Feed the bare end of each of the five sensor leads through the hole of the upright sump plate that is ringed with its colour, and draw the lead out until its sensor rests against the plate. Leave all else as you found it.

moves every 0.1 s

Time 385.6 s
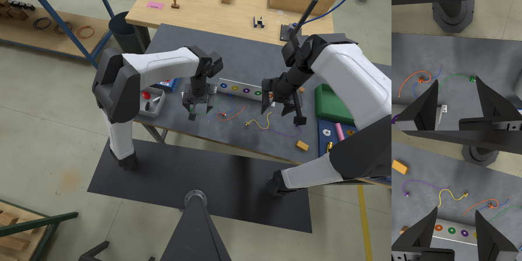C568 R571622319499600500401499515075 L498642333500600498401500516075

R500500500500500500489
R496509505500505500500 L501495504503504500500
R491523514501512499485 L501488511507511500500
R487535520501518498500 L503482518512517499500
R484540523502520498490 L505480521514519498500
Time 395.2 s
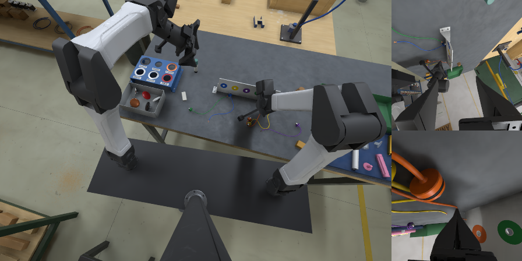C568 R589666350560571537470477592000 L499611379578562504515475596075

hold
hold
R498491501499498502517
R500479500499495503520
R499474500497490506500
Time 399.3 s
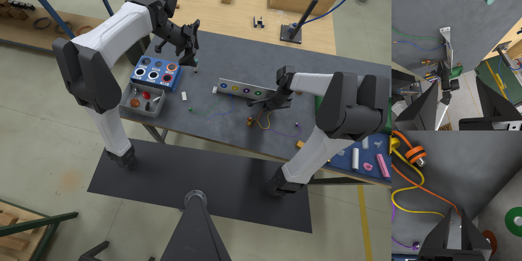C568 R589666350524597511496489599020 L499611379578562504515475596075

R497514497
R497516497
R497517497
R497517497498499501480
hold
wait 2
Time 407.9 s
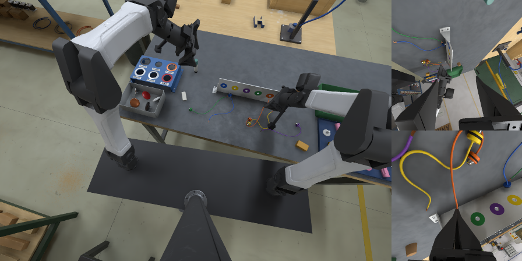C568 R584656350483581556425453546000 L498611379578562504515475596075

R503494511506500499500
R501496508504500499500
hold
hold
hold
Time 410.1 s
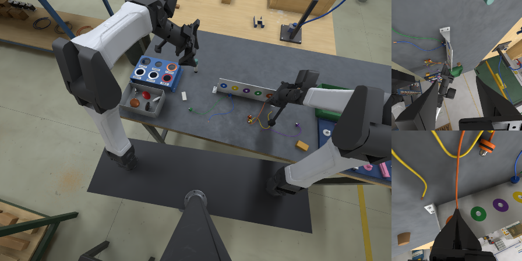C568 R586656356488578561418457539000 L498611379578562504515475596075

R506499509505489484500
R505499506505489483500
R505497506506488483500
R505496505507488484500
R505494504508487485500
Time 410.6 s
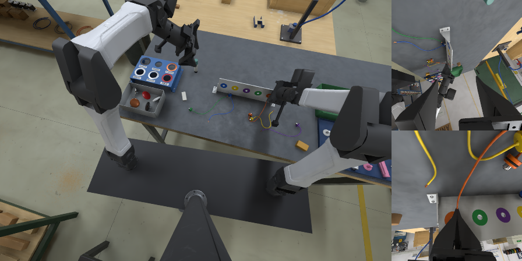C568 R589657359496575566404479519000 L498611379578562504515475596075

R505492504509487486500
R504490506509488486500
R504489507509490487500
R502491505507493491500
hold
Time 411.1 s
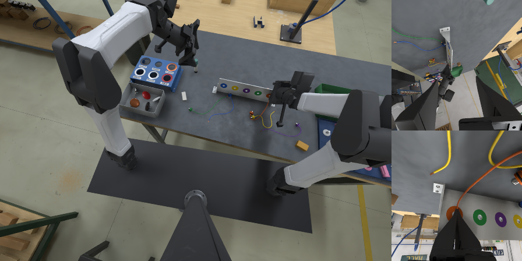C568 R591655360498569572400494502000 L498611380578562504515475596075

hold
R500493503503499498500
hold
hold
hold
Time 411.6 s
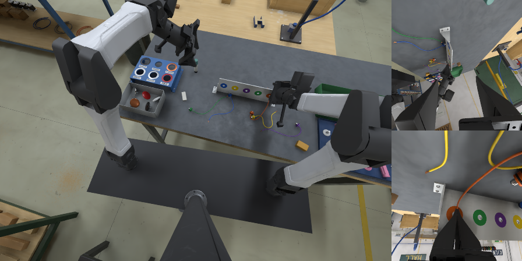C568 R591655360498569572400494502000 L498611380578562504515475596075

hold
R499495499501500499513
R498496496500500500516
R497496495
R497495493500500500504
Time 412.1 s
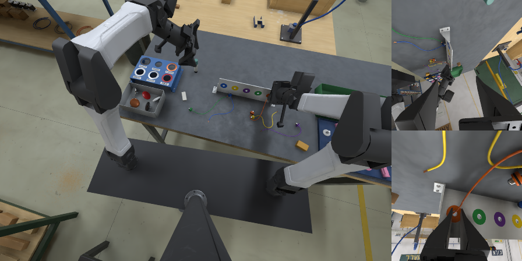C568 R591655359498569572400494502020 L498611380578562504515475596075

R498493487
R501491480
R509492475498499500500
R518495475
R517499481498500500500
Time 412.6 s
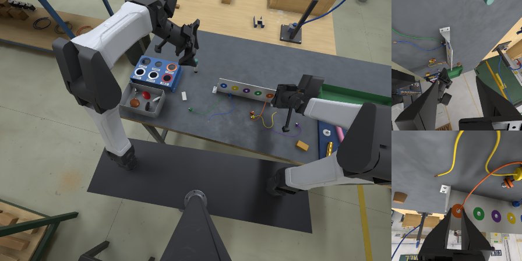C568 R595652352498570572400495502020 L498611380578562504515475596075

hold
hold
hold
R499477501497501500504
R498458505493502500506
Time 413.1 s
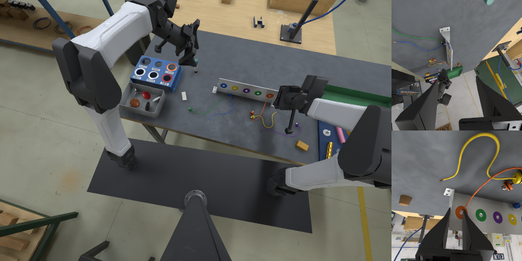C568 R595651350498572570400494503024 L498611380578562504515475596075

R500454513488503500500
R499466519485503500500
R497484519481504501500
R496496518477505502500
R496501519477505502500
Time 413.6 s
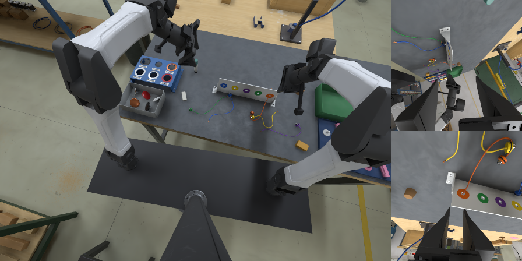C568 R595638358501589546401496511026 L498611380578562504515475596075

R496502520478505502500
R496503520478505502500
R496506519479505503500
R497514518480504503500
R497523515481504503500
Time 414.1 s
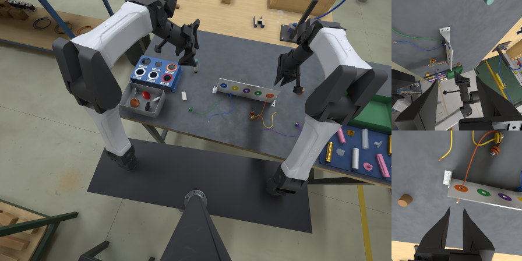C568 R594639368500599517402496519026 L498611380578562504515475596075

R497533509485502502500
R498536503490501501500
R498527499
R498516499497501500500
hold
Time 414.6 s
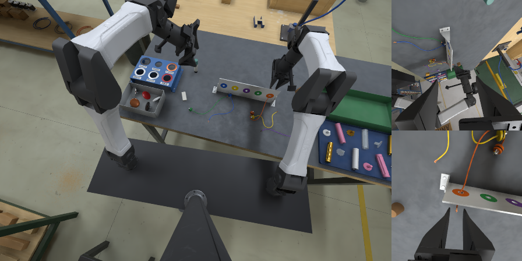C568 R594648370498600507402497521026 L498611380578562504515475596075

hold
R499507500500500500500
R499506500501500500500
R498508499
R497505500
R498503501
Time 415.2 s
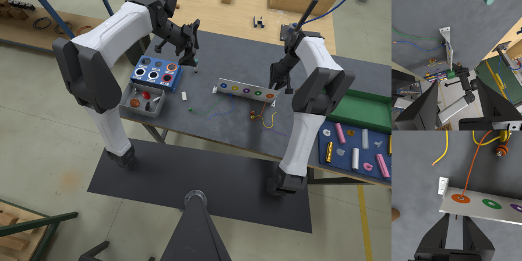C568 R594653369498600506402497521026 L498611380578562504515475596075

R498502502
R498499502
R498496502502500500474
hold
hold
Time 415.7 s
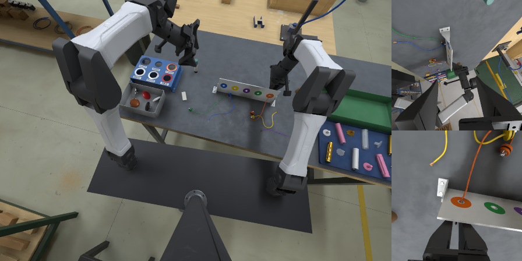C568 R594656369498600506402497521003 L498611380578562504515475596075

hold
hold
hold
R496486506508496499500
R495479511514492498500
R492474517519489498500
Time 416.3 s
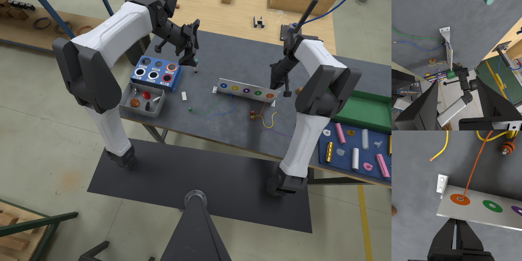C568 R593653370499599515401496515002 L498611380578562504515475596075

R490474523521488498500
R486479528521488499500
R483485531520489500500
R479491534518490500500
R477495534516490501500
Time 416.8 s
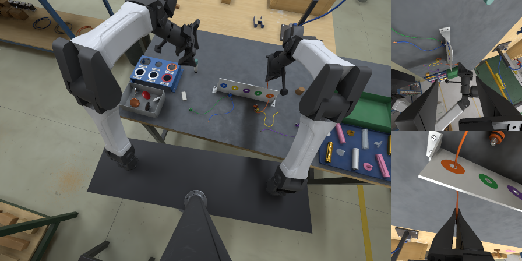C568 R587648383495591542400496498002 L498611380578562504515475596075

R474500533514490501500
R474507533512491501500
R474508535512492502500
R475505537512492502500
R477500538512492502500
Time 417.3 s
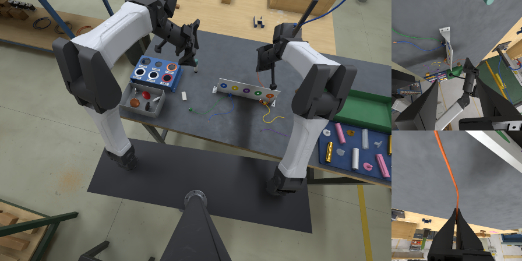C568 R576647399487580559401495485002 L498611380578562504515475596075

R478497538511492502500
R479497536510493502500
R481499533509494501500
R484503526507496501500
R487508520
